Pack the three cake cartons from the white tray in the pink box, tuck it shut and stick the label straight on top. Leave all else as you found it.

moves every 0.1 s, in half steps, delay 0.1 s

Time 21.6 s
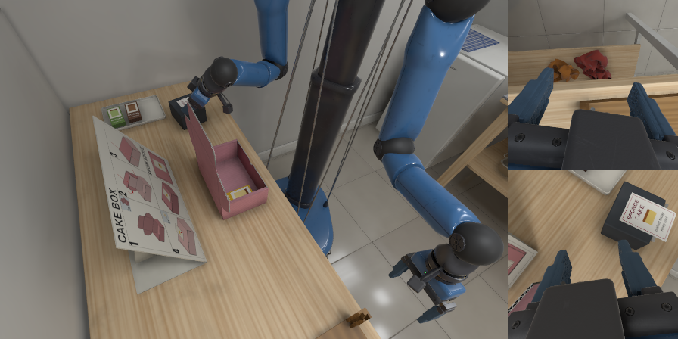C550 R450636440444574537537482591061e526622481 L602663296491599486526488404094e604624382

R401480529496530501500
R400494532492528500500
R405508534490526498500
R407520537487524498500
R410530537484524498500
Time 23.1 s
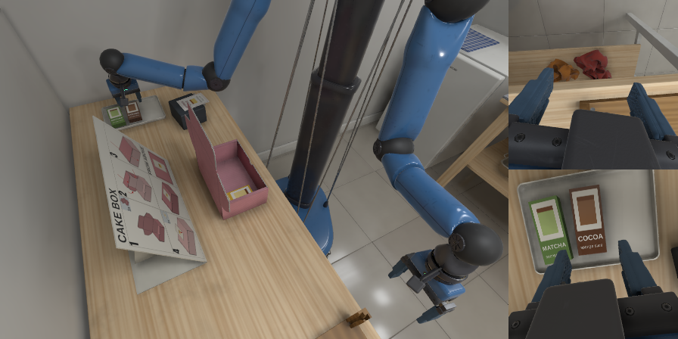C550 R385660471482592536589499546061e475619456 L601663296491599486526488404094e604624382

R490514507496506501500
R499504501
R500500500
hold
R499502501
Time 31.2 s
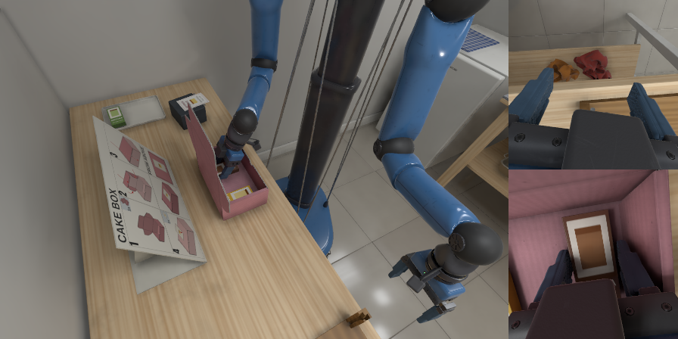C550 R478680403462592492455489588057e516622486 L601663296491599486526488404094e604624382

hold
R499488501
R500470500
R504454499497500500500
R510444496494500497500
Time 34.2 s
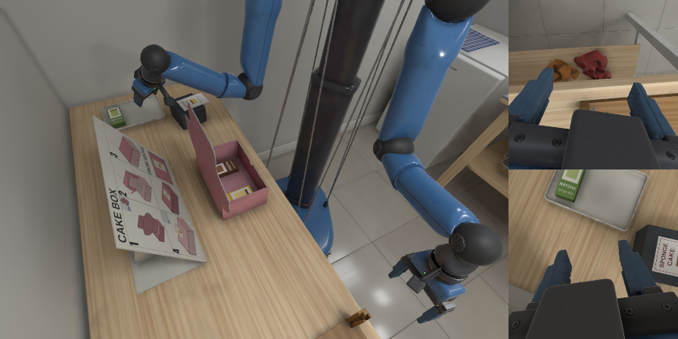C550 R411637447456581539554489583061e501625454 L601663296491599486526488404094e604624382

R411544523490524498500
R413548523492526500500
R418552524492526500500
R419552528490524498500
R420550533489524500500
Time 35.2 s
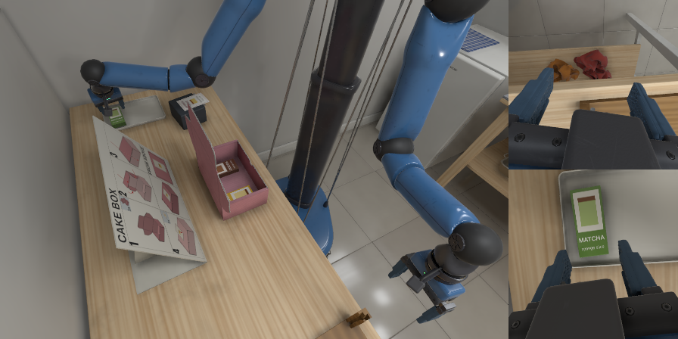C550 R370662461477589539585499553061e463612451 L601663296491599486526488404094e604624382

hold
R500498500499500501500
hold
R499502501
R493510510
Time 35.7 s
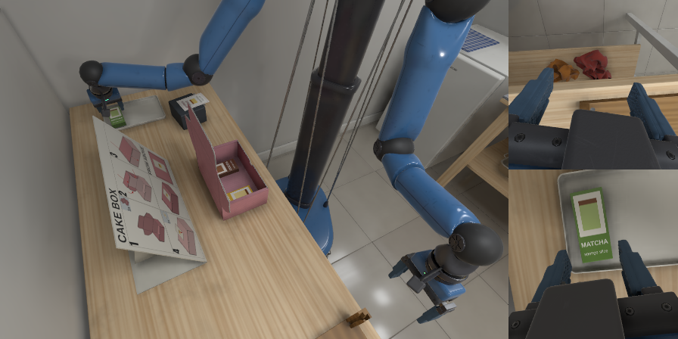C550 R369664462477590538586500551061e461611451 L601663296491599486526488404094e604624382

R485520522499500499503
R478530535
R477536539
R481536532
R490534521
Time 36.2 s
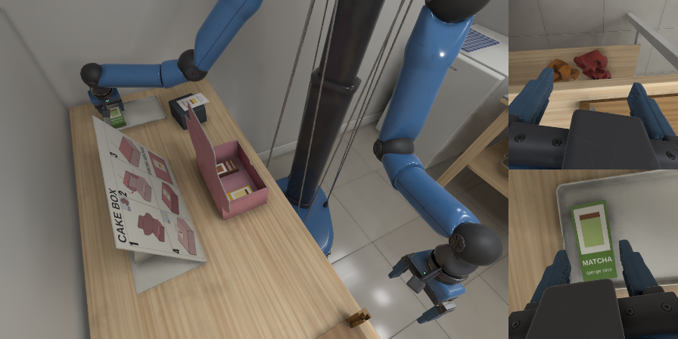C550 R365670469478590538586500551064e457608454 L601663296491599486526488404094e604624382

R493530513
R497530508
R499524504
R499518501
R500510500
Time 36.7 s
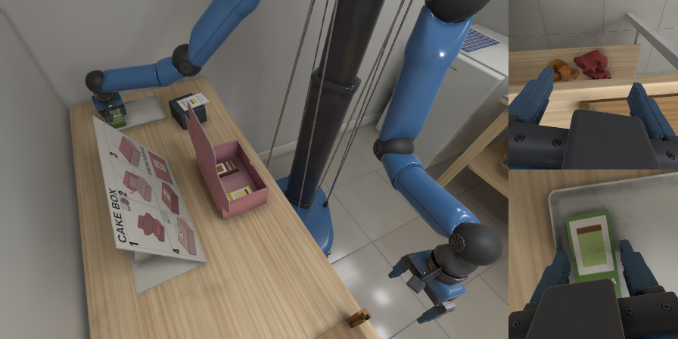C550 R363679472478590538586500551064e453605455 L601663296491599486526488404094e604624382

hold
hold
R500500500500500500481
R500500500
hold
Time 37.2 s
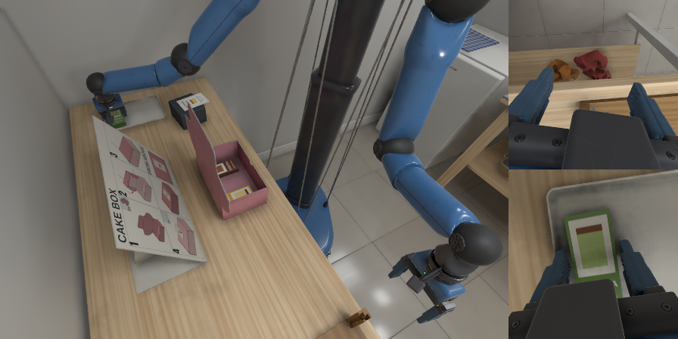C550 R363680472478590538586500551064e452605455 L601663296491599486526488404094e604624382

hold
hold
hold
hold
hold
R500482500
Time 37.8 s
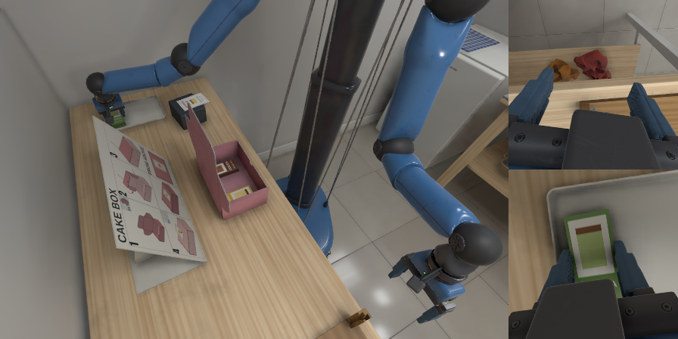C550 R363680472478590538586500551051e452605455 L601663296491599486526488404094e604624382

R501464501
R507450499500498500500
R517442492504494499500
R538436482507488499500
R558434474507484499500
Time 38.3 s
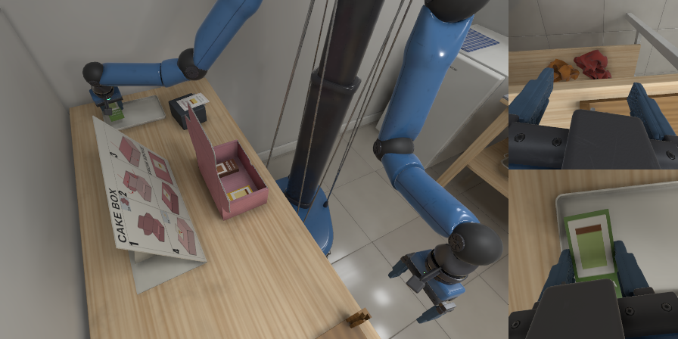C550 R365668471477589538584499554051e457609455 L601663296491599486526488404094e604624382

R574440467504482499500
R581446463501480501500
R584452460501478501500
R583456459503478500500
R583456459506478500500
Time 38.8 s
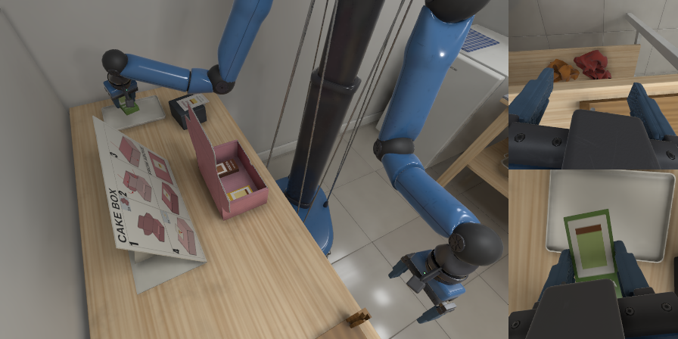C550 R386653461468588535573498569051e479620454 L601663296491599486526488404094e604624382

R584454460508478500500
R584454460513480502500
R585454462514480503500
R587456463516482502500
R588462467517482503500
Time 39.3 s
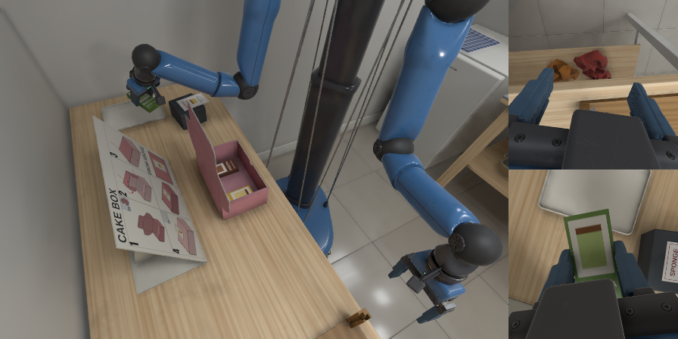C550 R410640451459584537558492581051e499625455 L601663296491599486526488404094e604624382

R592470469517482503500
R595478472517482503500
R597488473514482503500
R598500475511480503500
R598514478508476500500
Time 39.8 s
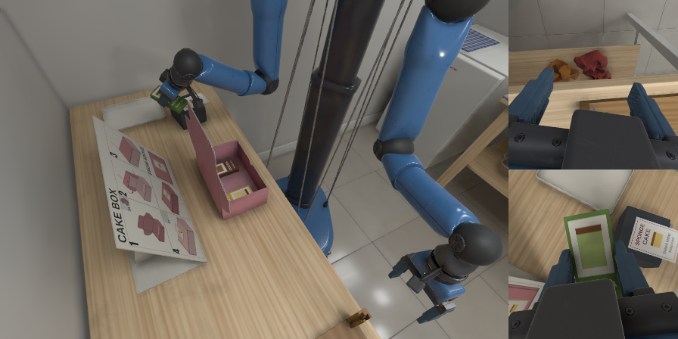C550 R435634443450576541543482588051e517626464 L601663296491599486526488404094e604624382

R598526480506472500500
R594536479501470499500
R588540473497466494500
R577540462492466489500
R567540449488468484500
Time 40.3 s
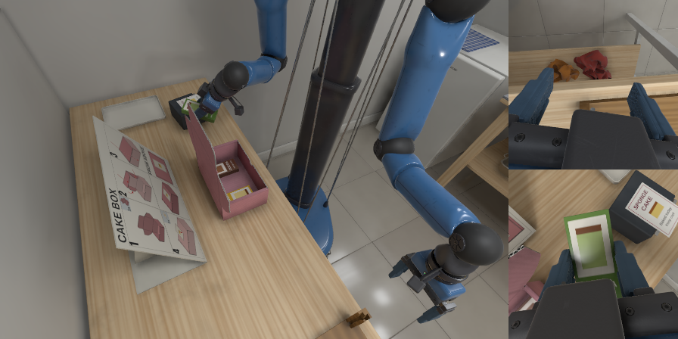C550 R461641436441576527517479596051e525620490 L601663296491599486526488404094e604624382

R560534433488470481500
R559528420488470481500
R557520409488470484500
R554514400490468487500
R547510396492466491500
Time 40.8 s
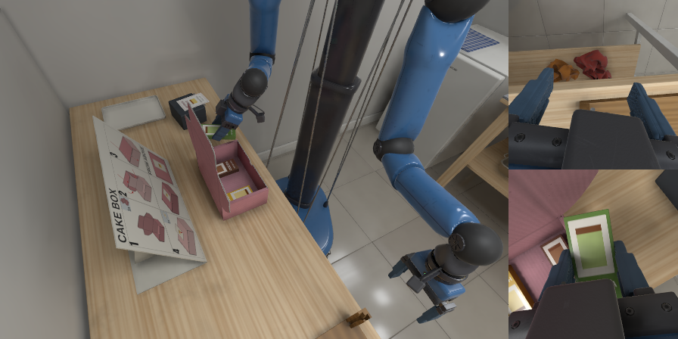C550 R477649416449586502487490599051e515619493 L601663296491599486526488404094e604624382

R541510396492466494500
R534518406492468491500
R525528417493470490500
R515530441494478491500
R508524465494486491500
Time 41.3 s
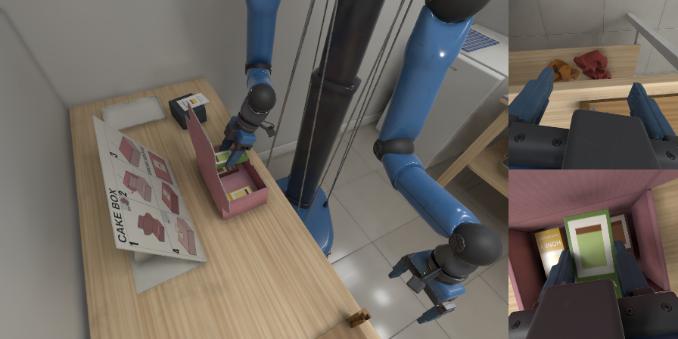C550 R486654392457589483458497591051e511624479 L601663296491599486526488404094e604624382

R503514486
R501504496
hold
hold
R499516499
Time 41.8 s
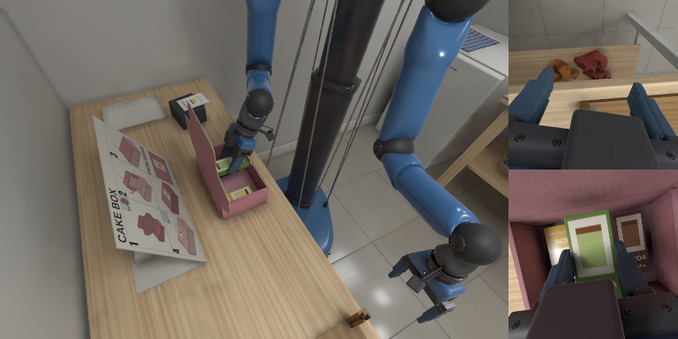C550 R487656389461590480455500589051e511624478 L601663296491599486526488404094e604624382

R496536499
R494554500
R496564499500500500500
R497564497
R497556497
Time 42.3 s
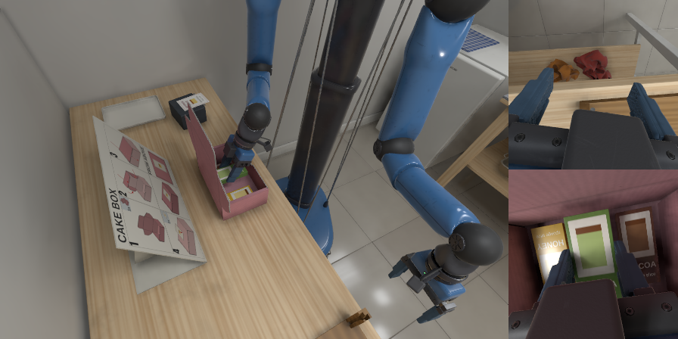C550 R486669388461590480455500589051e511624479 L601663296491599486526488404094e604624382

R497542497
R499530499
R500524500
R501520501
R501512501
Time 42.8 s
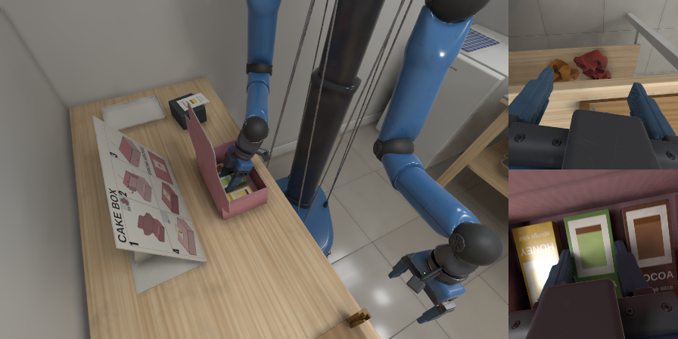C550 R486679388461590480455500589051e512624479 L601663296491599486526488404094e604624382

R500504500500500500510
R500500500500500500506
hold
hold
hold
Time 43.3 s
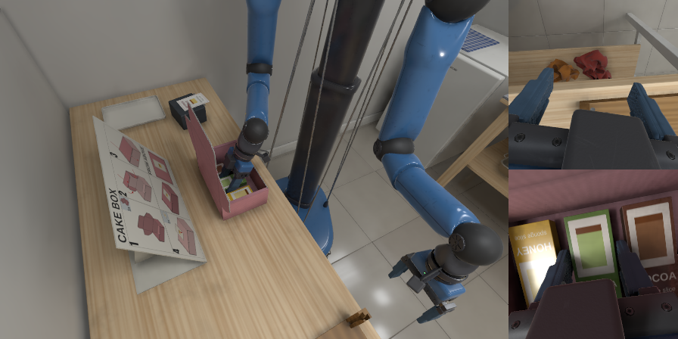C550 R486680388461590480455500589057e512624479 L601663296491599486526488404094e604624382

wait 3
R500486500
R499470501
R501458501
R506450503
R510436504
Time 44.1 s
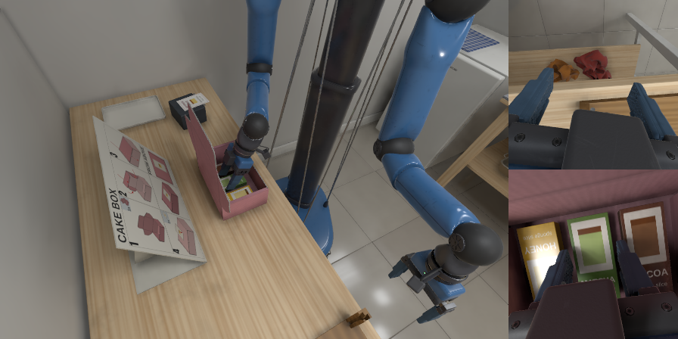C550 R486675388461590480455500589057e512624480 L601663296491599486526488404094e604624382

R513426507501500501497
R514428506501496501500
R514438503500492500500
R516450496501482499495
R519458490501474499488
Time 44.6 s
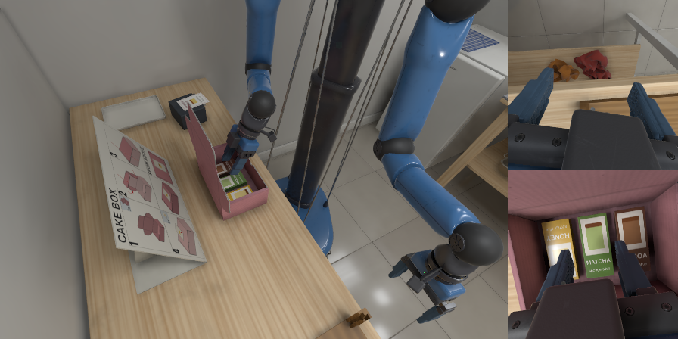C550 R489657389461590479452500588054e511624479 L601663296491599486526488404094e604624382

R519464485501470499500
R520468481501468499495
R523472478501468499500
R524474476501468499500
R520476478501470499500
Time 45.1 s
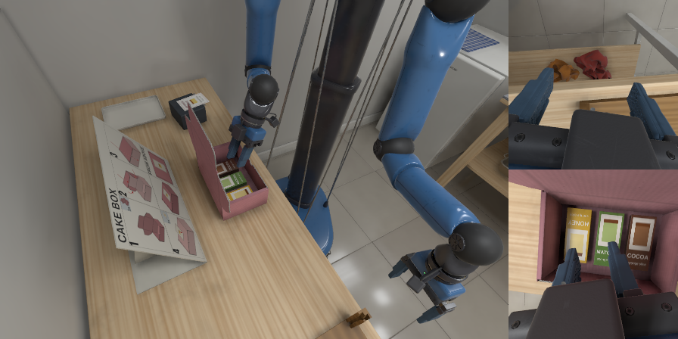C550 R495647385469590470429500571037e510624476 L601663296491599486526488404094e604624382

R519478482501474499500
R514484486501482499500
R510490490500488500500
R504496496
R501498499499498499500
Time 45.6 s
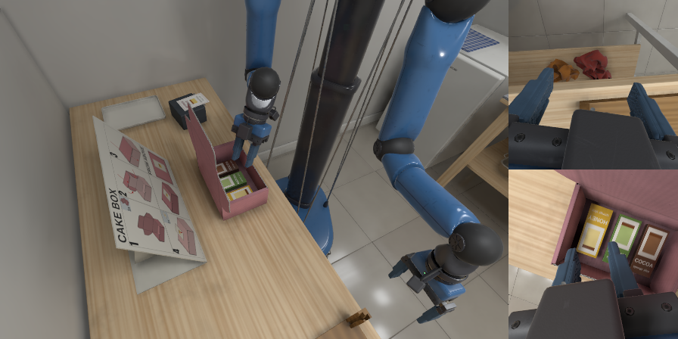C550 R499642380477591465416499554037e510625472 L601663296491599486526488404094e604624382

hold
R500500500500500500500
hold
B496503494
B489508484
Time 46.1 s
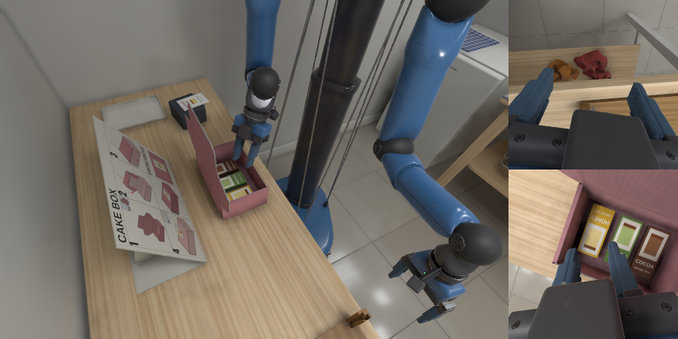C550 R500642380478591465416500554037e511625472 L601663296491599486525488404094e604624382

B481513474
B474518465
B468523456
B464527449
B462529445
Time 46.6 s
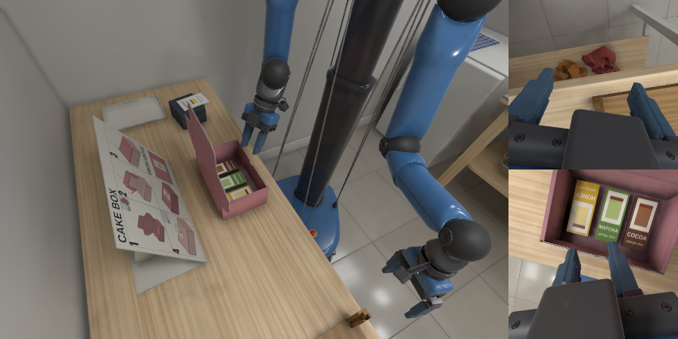C550 R506642396473591468423500564037e526625483 L596663299490599487513488402094e609624384

B461530443
B461529444
B463528446
B466525451
B470522457
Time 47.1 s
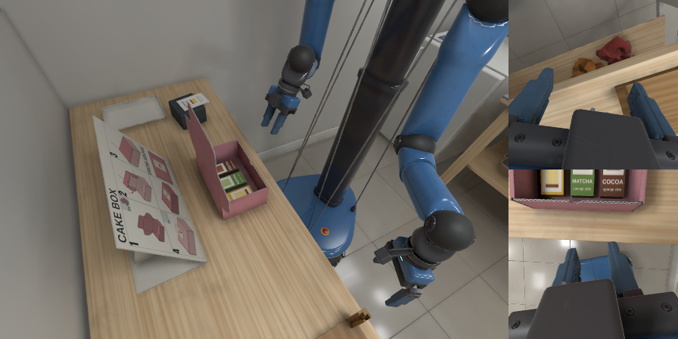C550 R522642418467591474438500579037e559625500 L589663305487599489492488401094e620624385

R497500500 B476517466
B483512476
B491506487
hold
hold
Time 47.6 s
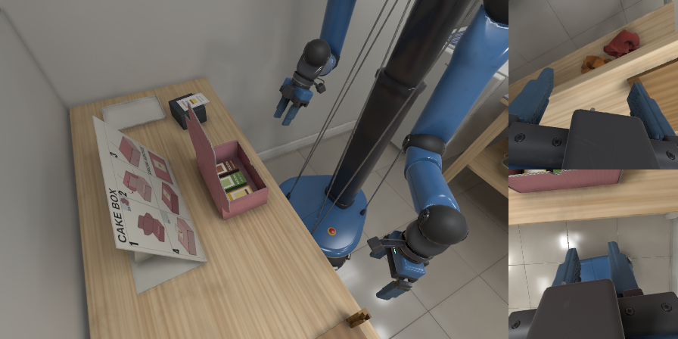C550 R531641428464591478446500584037e579625506 L587663308486599491483488402094e626624385

hold
hold
hold
hold
hold
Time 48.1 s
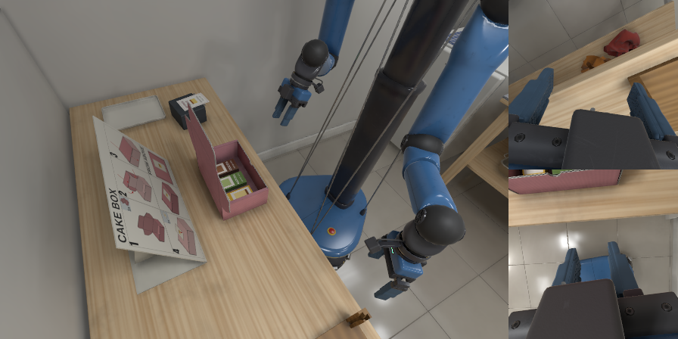C550 R530642428465591478446500584037e578625506 L586663308486599491483488402094e625624385

hold
hold
R492498500500496500500 L490494501499508501500
R483496500497492500500 L482490504496520504494
R476496498497488500500 L467482507493532507500
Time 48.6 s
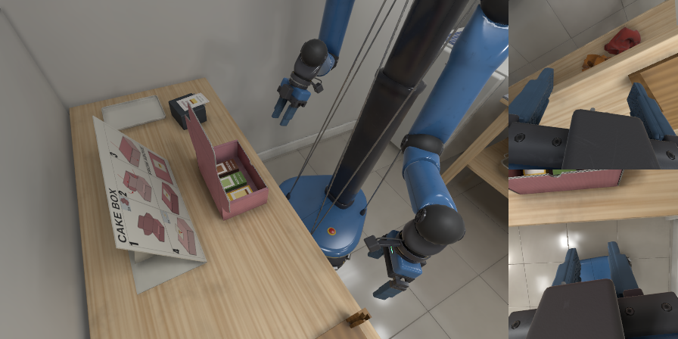C550 R528641427465591477444500583037e578625505 L585662308485598490478487403094e625624385

R470496498497486500500 L456478509490542510490
R462494498496484501500 L448474509489550511500
R456492498496482501500 L443472510489554508495
R455492499496478501500 L443470510489554508500
R450492501494476503500 L445472512489554508495
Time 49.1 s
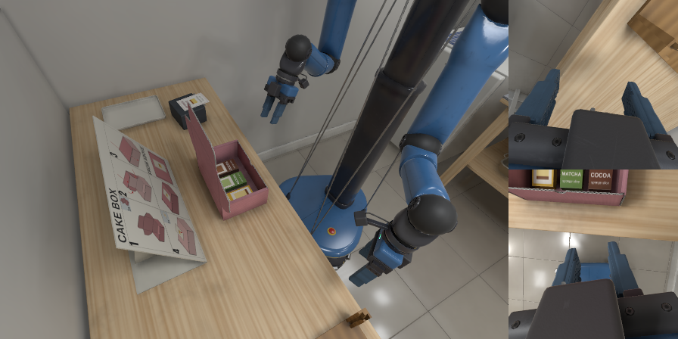C550 R519640427469590468432503573037e579626502 L572656311473596490441475423080e624623384

R450492501494478503500 L447474512489554508500
R450492501494478503500 L447472512489554508496
R450492501494476503500 L447472512489554508500
R452492502494478503500 L447472512489556508496
R452494502496478504500 L447474512487556507500
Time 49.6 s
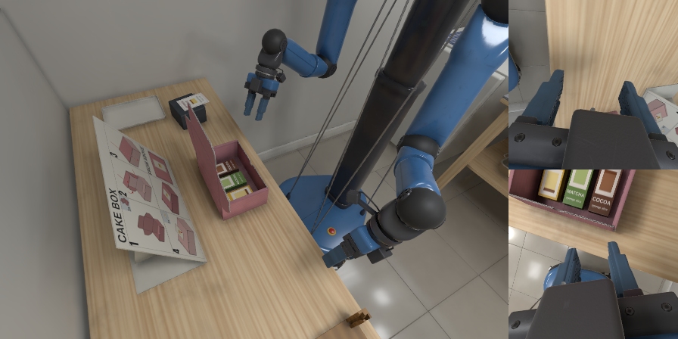C550 R505638427476587457417505556037e575626495 L557648314462592497413463466066e619622380

R452494502496478504500 L447474512487554507495
R452494502494478503500 L449474513487554510500
R452496502493476501500 L449474513486554508496
R453496503493476501500 L447474515486554508500
R452494505494478503500 L447472515486554508495
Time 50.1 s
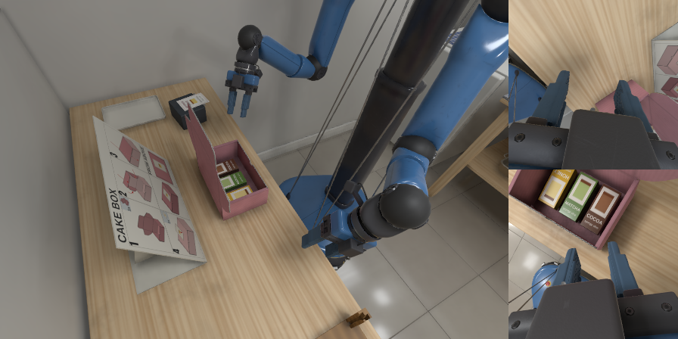C550 R492637427485584448407506536037e565626489 L543641317457590507412456519058e613618374

R450494503494478503500 L450474515486554508500
R452494505493478501500 L450474518486554508496
R452494505492478500500 L450476518487554510500
R452494505492478500500 L449476519486552511495
R452494505492478500500 L449476519484552510500
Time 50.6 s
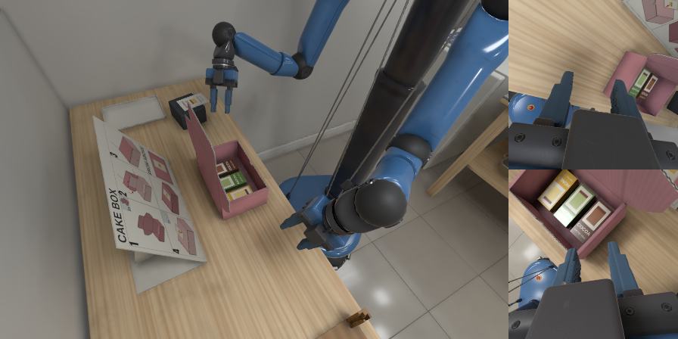C550 R478635428496580440401506515037e551623486 L528634322455588518438455564044e604613368

R453494506490478501500 L449476522483554511496
R453494506490480501500 L449478522484554512500
R455494505490480501500 L452480522486552511496
R456492504490478501500 L452482522484552512500
R458494502490478501500 L453484523484552512500
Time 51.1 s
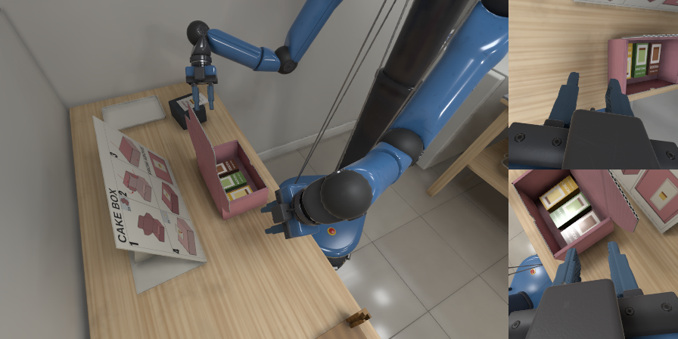C550 R465634430509574433400506493037e535617485 L514629327458587527483463591036e594606364

R460496499490480501500 L456486523484552512500
R462500498490480501500 L456488523484554512500
R465502495490478501500 L459492523483552511500
R469504491491478503500 L461496523483552511500
R475506488494480503500 L463500522486554511500
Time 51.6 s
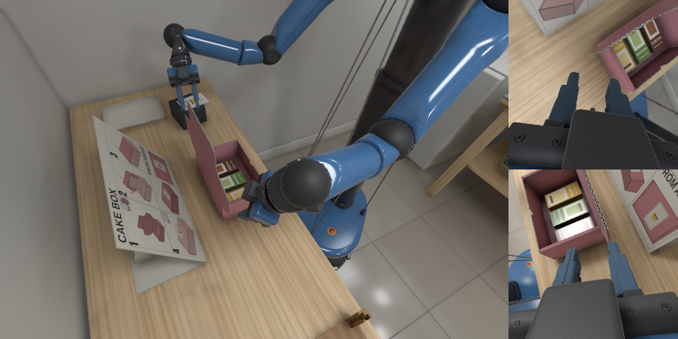C550 R455634429523567430404504472037e520608484 L502626334464587534534478592036e584598362

R483510486494482503500 L469502519486554511500
R489510486496484501500 L473506518484552510500
R492510489496488501500 L477510517484552510500
R493508490497490503500 L483512517487550507500
R499508493499492501500 L488512514489546505500
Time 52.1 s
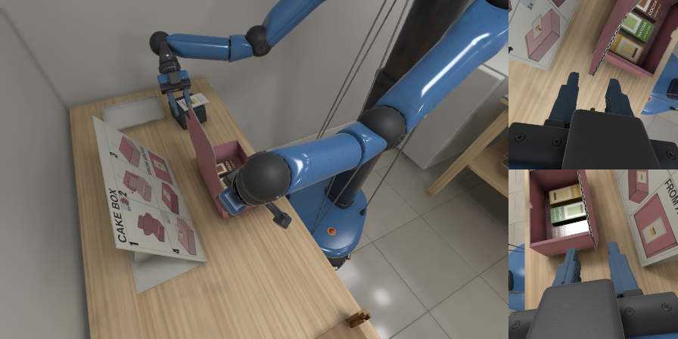C550 R451637425533564431409501458037e510600482 L494628339475589538576494564036e575589362

R501504496 L491510508490534504500
L494506506494522503500
R500498500 L500502503497510503500
hold
L503500500500500500500
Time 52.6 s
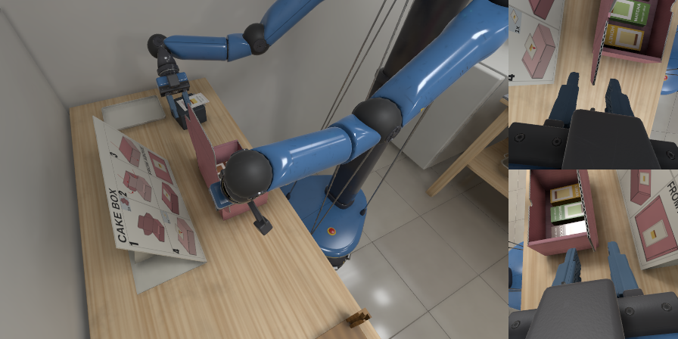C550 R450638424535564431411500455037e508598481 L492630341481591538589500545036e570585362

L500500500
hold
hold
R507510490 L498514507
R513520479501498501493 L497528514500500500494
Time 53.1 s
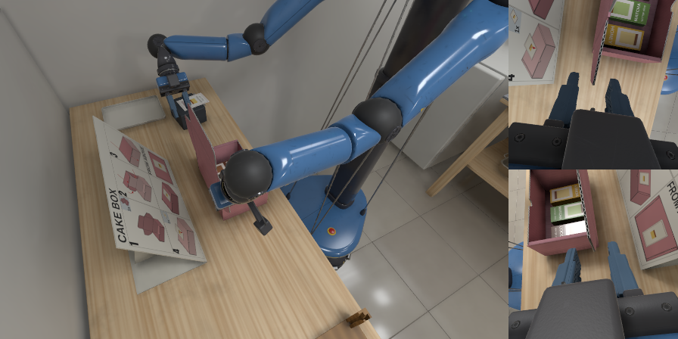C550 R450638424535564431411500455037e508598481 L492630341481591538589500545036e570584362

R515526472 L494536517
R515526472500500500486 L491536517500500500486
R513524476 L493534515
R512520480 L496528513
R506510489 L498516507
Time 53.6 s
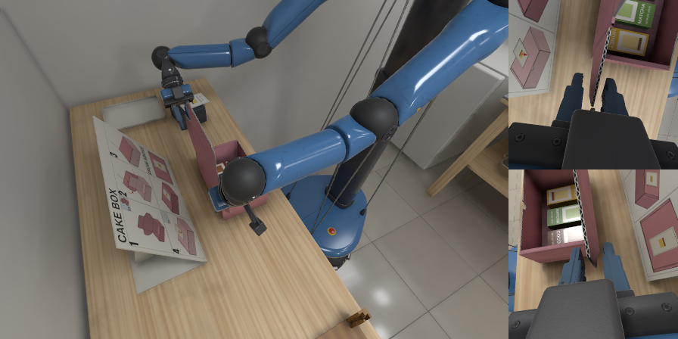C550 R454644417535564432411500455022e511599478 L490640345481591538589500545022e570586365

R503502497
hold
R501500501499500501484 L500498500500500500485
hold
hold
